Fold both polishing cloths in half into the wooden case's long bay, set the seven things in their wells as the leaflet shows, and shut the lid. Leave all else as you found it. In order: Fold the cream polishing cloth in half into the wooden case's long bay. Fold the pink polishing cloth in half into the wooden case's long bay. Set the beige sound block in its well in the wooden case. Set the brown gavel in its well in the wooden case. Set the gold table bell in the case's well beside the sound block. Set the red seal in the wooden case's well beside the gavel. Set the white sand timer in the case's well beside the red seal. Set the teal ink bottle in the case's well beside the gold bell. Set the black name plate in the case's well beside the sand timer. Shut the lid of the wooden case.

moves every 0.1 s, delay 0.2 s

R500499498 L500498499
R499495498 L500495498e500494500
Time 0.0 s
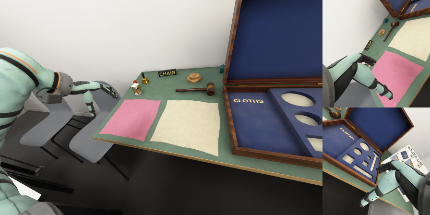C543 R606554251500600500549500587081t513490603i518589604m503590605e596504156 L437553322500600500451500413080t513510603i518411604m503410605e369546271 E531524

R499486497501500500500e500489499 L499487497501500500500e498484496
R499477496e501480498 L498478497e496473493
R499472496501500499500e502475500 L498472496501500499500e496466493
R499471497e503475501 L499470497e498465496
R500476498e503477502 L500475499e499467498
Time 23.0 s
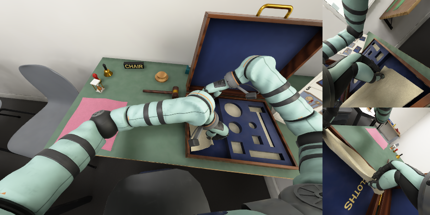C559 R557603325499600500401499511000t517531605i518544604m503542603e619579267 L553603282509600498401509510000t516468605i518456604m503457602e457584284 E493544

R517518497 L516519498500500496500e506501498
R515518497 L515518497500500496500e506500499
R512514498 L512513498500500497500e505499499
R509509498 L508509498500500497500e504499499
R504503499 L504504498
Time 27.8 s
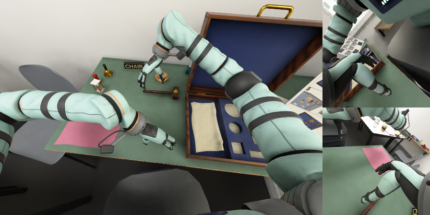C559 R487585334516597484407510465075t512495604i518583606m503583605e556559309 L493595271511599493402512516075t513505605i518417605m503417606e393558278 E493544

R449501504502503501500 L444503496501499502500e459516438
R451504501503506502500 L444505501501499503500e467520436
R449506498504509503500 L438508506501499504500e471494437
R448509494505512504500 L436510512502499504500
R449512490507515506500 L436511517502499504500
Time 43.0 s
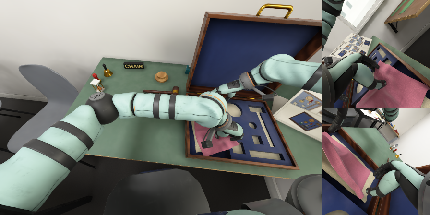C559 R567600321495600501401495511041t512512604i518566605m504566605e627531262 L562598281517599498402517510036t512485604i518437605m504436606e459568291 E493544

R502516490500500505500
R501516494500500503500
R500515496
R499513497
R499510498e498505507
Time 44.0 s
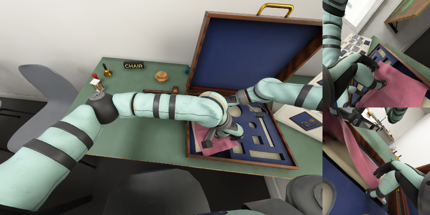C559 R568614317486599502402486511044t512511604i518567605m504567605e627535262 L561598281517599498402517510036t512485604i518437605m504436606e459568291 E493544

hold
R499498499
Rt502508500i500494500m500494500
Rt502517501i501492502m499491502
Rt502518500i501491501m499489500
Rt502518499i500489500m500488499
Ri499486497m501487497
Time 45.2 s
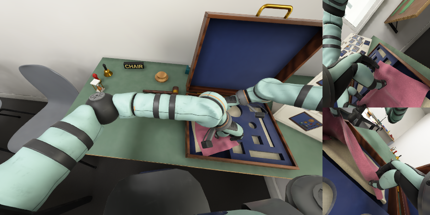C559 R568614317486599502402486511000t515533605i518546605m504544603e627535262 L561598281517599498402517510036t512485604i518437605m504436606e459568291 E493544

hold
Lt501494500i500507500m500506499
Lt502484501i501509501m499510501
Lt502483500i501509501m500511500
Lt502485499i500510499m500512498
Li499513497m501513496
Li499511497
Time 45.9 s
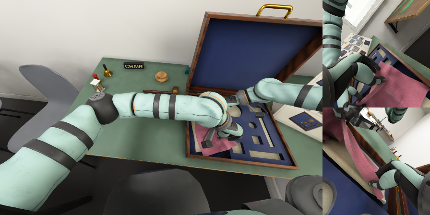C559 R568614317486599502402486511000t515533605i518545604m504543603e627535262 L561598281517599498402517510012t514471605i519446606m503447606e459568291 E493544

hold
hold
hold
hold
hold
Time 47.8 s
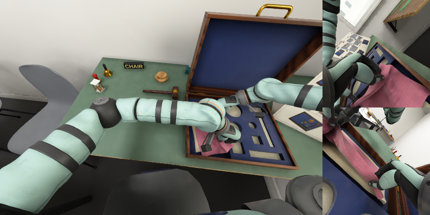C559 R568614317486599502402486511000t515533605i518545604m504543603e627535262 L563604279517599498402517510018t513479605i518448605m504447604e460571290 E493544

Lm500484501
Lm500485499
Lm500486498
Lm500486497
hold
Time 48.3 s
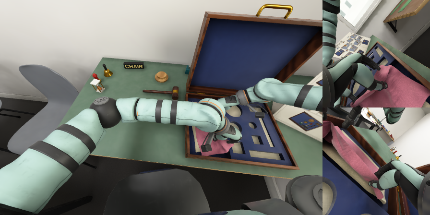C559 R568614317486599502402486511000t515533605i518545604m504543603e627535262 L563604279517599498402517510045t512491605i518444605m504422608e460571290 E493544

hold
hold
Lt501501500i500486500m500518500
L499497498500499500500
L499497498500498500500
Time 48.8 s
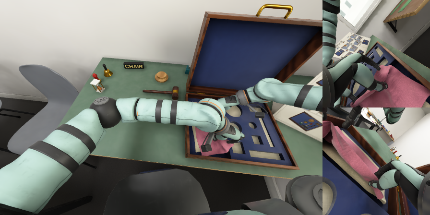C559 R568614317486599502402486511000t515533605i518545604m504543603e627535262 L563604279517599498402517510051t512491605i518443605m504411605e460571290 E493544

L500497499501497501500
L501496499501494502500
L501494499500490503500m500501500
L502494499500486505500e509479504
L503495500500483506500e514466506
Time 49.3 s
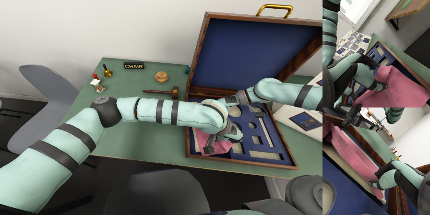C559 R568614317486599502402486511000t515533605i518545604m504543603e627535262 L563603279514599500401514503050t513492605i518430605m504429605e462569290 E493544

L503499500499482507500e517462503
L503504500499483507500e518465499
L502508499499487505500e516474497
L501511499499492503500e511484498
L500511499e507492498
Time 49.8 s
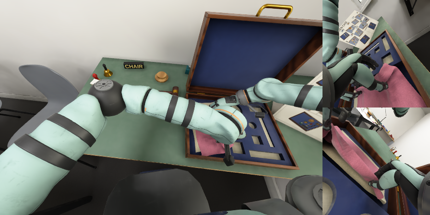C559 R568614317486599502402486511000t515533605i518545604m504543603e627535262 L565604280502600501404503473050t513492605i518430605m504429605e470551291 E493544

L499509499500499500500e504497498
L499504499
hold
L499499499
hold
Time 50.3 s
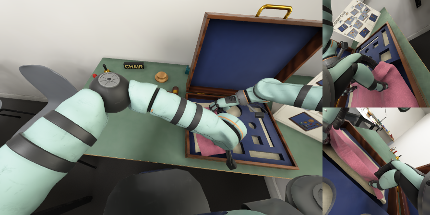C559 R568614317486599502402486511000t515533605i518545604m504543603e627535262 L565609280500600501405501468050t513492605i518430605m504429605e472549290 E493544

hold
L499500499e502497500
L499501499e503495500
hold
hold
hold
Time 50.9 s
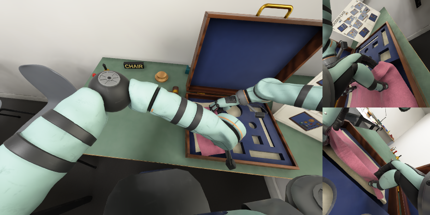C559 R568614317486599502402486511000t515533605i518545604m504543603e627535262 L565609280501600501405501468050t513492605i518430605m504429605e473547290 E493544

Lt501492500i500510500m500510500
Lt502479500i501508502m499510502
Lt502479500i501510501m499511501
Lt502480499i500511500m500512499
Li499514498m501514497
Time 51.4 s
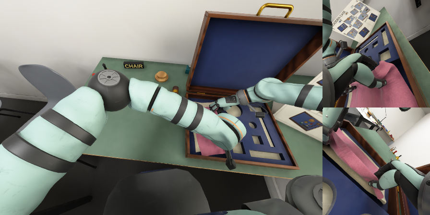C559 R568614317486599502402486511000t515533605i518545604m504543603e627535262 L565609280501600501405501468025t514476605i519438607m503439607e473547290 E493544

Li499514498m501514497
Li499512497m500510497
Lt500498499m500506498
hold
hold
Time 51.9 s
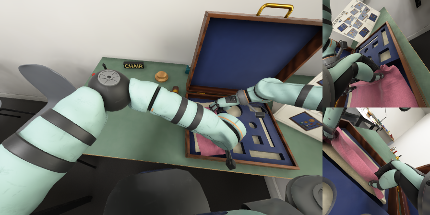C559 R568614317486599502402486511000t515533605i518545604m504543603e627535262 L565609280501600501405501468000t515467605i518454605m504456603e473547290 E493544

R497494500 L497495499500501500500
R495489500 L495491500500503500500
R494486500500500499500 L493488500500504500500e495487502
R493484501500500498500 L492486500500505500500e495484502
R490478501500500498500 L490481501500506500500
R488473502500500497500 L488476501500508500500
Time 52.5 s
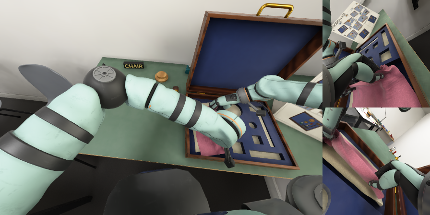C559 R566610317487599502401487511000t515533605i518545604m504543603e627533262 L563606280501600501404501472000t515467605i517454605m504456603e470542291 E493544

R486469503500500497500 L486473502500510500500
R486467503499500497500 L485471503500511501500
R487466504499500496500 L486471503500512501500
R487466503500499496500 L486471502500512500500
R487467503500499497500 L487472502500512500500
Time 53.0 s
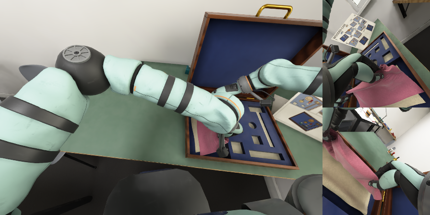C559 R560595319493600501401493511000t515533605i518545604m504543603e626530263 L556593282500600501401500489000t515467605i517454605m504456603e461534294 E493544

R488469503500500497500 L488474502500512500500
R491476502499500497500 L490480501499509500500
R494484501500500498500 L493486500499506500500
R497492500 L497493500
R498496499500500500500 L499497499
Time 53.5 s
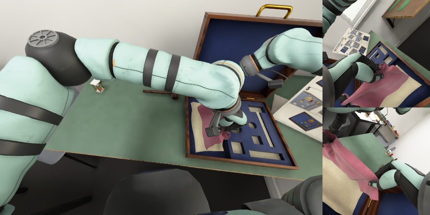C559 R555580321500600500401500511000t515533605i518545604m504543603e624528266 L550580284501600500400500509000t515468605i517454605m504456603e455532295 E493544

hold
hold
hold
hold
hold
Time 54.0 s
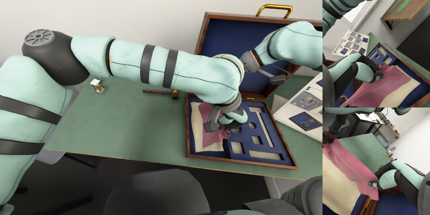C559 R554579321500600500401500511000t515533605i518545604m504543603e624527266 L550579284500600500401500511000t515468605i517454605m504456603e454532295 E493544

hold
hold
hold
hold
hold
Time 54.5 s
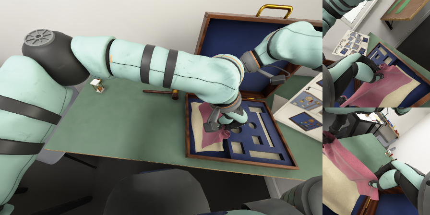C559 R554579321500600500401500511000t515533605i518545604m504543603e624528266 L550579284500600500401500511000t515468605i517454605m504456603e454532295 E493544

hold
hold
hold
hold
hold
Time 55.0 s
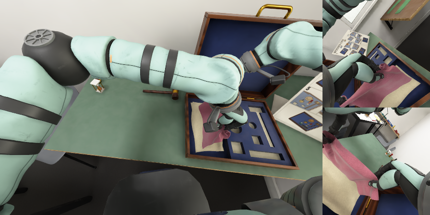C559 R554579321500600500401500511000t515533605i518545604m504543603e624528266 L550579284500600500401500511000t515468605i517454605m504456603e454532295 E493544

hold
hold
hold
R488497500 L488497500
R475496501 L476495502501500501500
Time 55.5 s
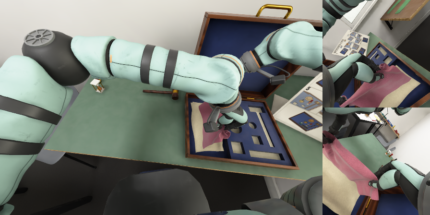C559 R554579321500600500401500511000t515533605i518545604m504543603e624528266 L550579284500600500401500511000t515468605i517454605m504456603e454532295 E493544

R463494503e486502526 L464494503
R456494503 L456494503500500500500
R453494503 L452495504
R453495504 L452496504
R453497503 L453498503
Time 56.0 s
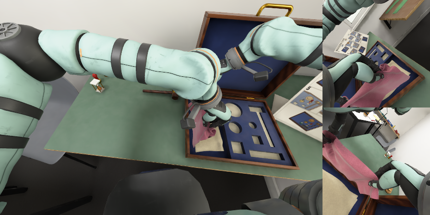C559 R537577323500600500401500510000t515533605i518545604m504543603e616529280 L534577286500600501401500510000t515468605i517454605m504456603e435531296 E493544

R453499503 L453499503
R453500504 L452500504
R453501503e464502528 L452502504
R453503503e463501525 L453504503
R454505503e461503523 L454506503
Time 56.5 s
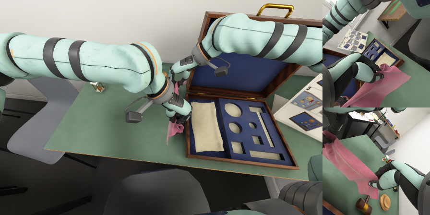C559 R512577326500600500401500510000t515533605i518545604m504543603e599530296 L508577288500600501401500510000t515468605i517454605m504456603e410533289 E493544

R458507503 L458507503
R465507503 L464507503
R476506502 L475506502
R486503500 L486503500
R495501499 L494501499
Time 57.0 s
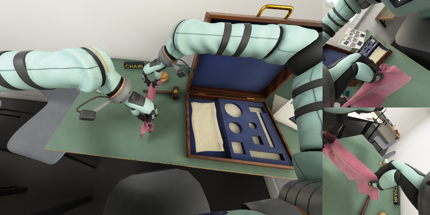C559 R490581328501600500401501510000t515533605i518545604m504543603e582532306 L486581291500600501401500510000t515468605i517454605m504456603e392538278 E493544

R500499499
hold
hold
hold
hold
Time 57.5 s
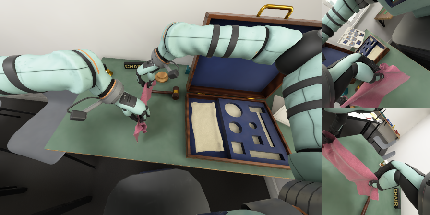C559 R487582328500600500401500511000t515533605i518545604m504543603e580533306 L483582291500600501401500511000t515468605i517454605m504456603e390538277 E493544

R501498499 L501498500
R502498499 L502498500
hold
R501499499
hold
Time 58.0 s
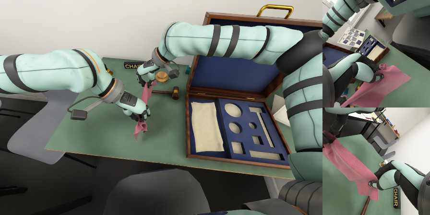C559 R488582328500600500401500511000t515533605i518545604m504543603e581533306 L484582291500600501401500511000t515468605i517454605m504456603e391538277 E493544

hold
hold
hold
Li500495500
Li500492500
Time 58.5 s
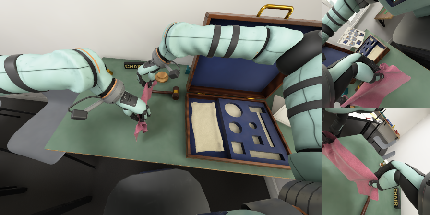C559 R488582328500600500401500511000t515533605i518545604m504543603e581533306 L484582291500600501401500511000t515468605i517454605m504456603e391538277 E493544

Li500491500
Li500489500
Li500487501
Li500489501
Li500493500
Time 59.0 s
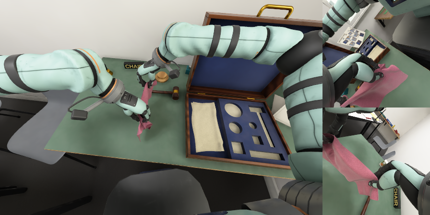C559 R488582328500600500401500511000t515533605i518545604m504543603e581533306 L484582291500600501401500511003t516465604i518442605m504457603e391538277 E493544

hold
hold
hold
hold
hold
